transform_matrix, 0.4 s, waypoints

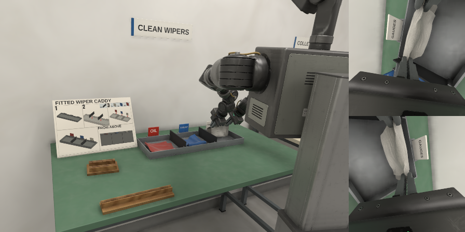R 770 -29 103, 56 28 -78, 74 25 63, 4. L 734 84 104, 61 13 -78, -74 -25 -62, 3. Base. Camera -665 578 583, 94 -16 -28, -15 -99 6
right matrix: -0.367 0.740 0.564 0.770 0.928 0.248 0.278 -0.029 0.065 0.626 -0.777 0.103; gripper: 0.004
left matrix: 0.277 -0.741 0.611 0.734 -0.959 -0.249 0.133 0.084 0.054 -0.623 -0.780 0.104; gripper: 0.003
base: 0.000 0.000 0.000

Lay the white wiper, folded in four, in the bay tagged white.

right matrix: -0.361 0.807 0.467 0.727 0.930 0.272 0.247 -0.045 0.073 0.524 -0.849 0.055
left matrix: 0.282 -0.807 0.519 0.689 -0.958 -0.270 0.101 0.069 0.059 -0.525 -0.849 0.056; gripper: 0.000
